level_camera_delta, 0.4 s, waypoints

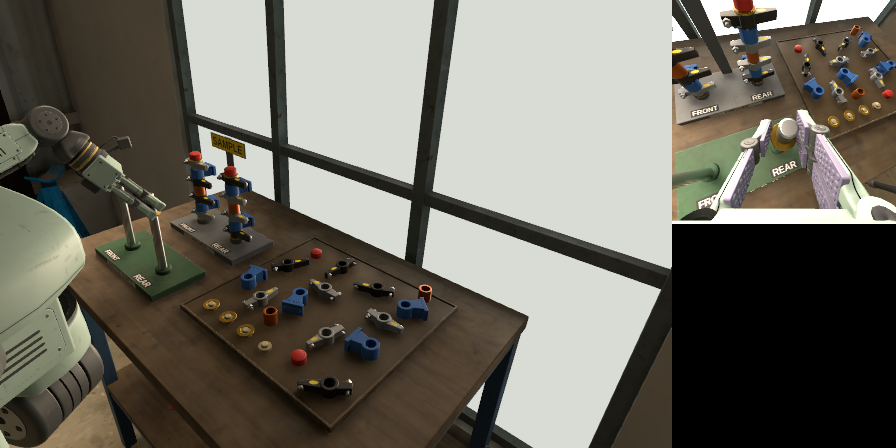R -402 426 873, 61 76 22, 45 -10 -89, 31. Base. Camera 1443, 1 47 88, 100 -2 0

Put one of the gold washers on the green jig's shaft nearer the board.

R500494502495503504493 B500500500
